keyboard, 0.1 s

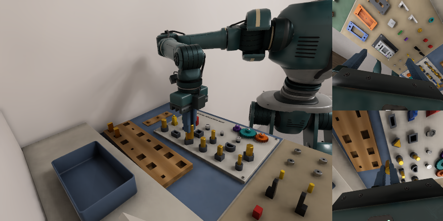R 48 302 484, -1 100 0, 75 1 66, 12. L 475 150 194, 0 100 0, -95 0 30, 110. Base. Camera 420, -4 44 90, 100 8 0

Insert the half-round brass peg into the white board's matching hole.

R> d28 f1 w2 x6
